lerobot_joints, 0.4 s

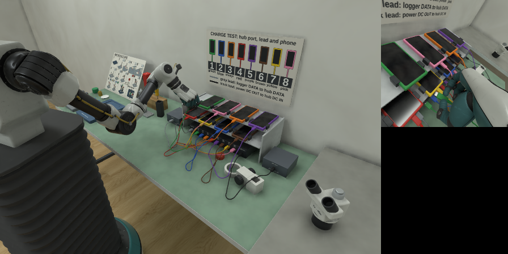R joints 34 10 81 -29 -99 84, 544 -408 928, 21 0 -98, -5 -100 -1, 1, tips 18 35 107, 19 57 108, 7 45 63, -10 44 56, -22 42 51. Torso joints 359. Base. Camera -384 -828 1442, 77 36 -52, 40 -92 -4
{"j1.pos": 34.1, "j2.pos": 9.7, "j3.pos": 80.9, "j4.pos": -28.6, "j5.pos": -99.5, "j6.pos": 84.4, "grip.pos": 1, "thumb_x.pos": 18.1, "thumb_y.pos": 34.7, "thumb_z.pos": 106.9, "index_x.pos": 19.0, "index_y.pos": 56.9, "index_z.pos": 108.4, "middle_x.pos": 6.5, "middle_y.pos": 44.8, "middle_z.pos": 62.9, "ring_x.pos": -10.2, "ring_y.pos": 43.7, "ring_z.pos": 55.5, "little_x.pos": -22.0, "little_y.pos": 41.6, "little_z.pos": 50.8, "t1.pos": 358.8, "forward.pos": 0.0, "left.pos": 0.0, "turn_left.pos": 0.0}

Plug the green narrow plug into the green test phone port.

{"j1.pos": 46.1, "j2.pos": 8.1, "j3.pos": 53.1, "j4.pos": -33.3, "j5.pos": -96.0, "j6.pos": 104.9, "grip.pos": 0, "thumb_x.pos": 21.4, "thumb_y.pos": 53.0, "thumb_z.pos": 95.5, "index_x.pos": 22.4, "index_y.pos": 39.9, "index_z.pos": 95.3, "middle_x.pos": 6.5, "middle_y.pos": 44.8, "middle_z.pos": 62.9, "ring_x.pos": -10.3, "ring_y.pos": 43.8, "ring_z.pos": 55.1, "little_x.pos": -21.6, "little_y.pos": 41.6, "little_z.pos": 51.2, "t1.pos": 358.8, "forward.pos": 0.0, "left.pos": 0.0, "turn_left.pos": 0.0}
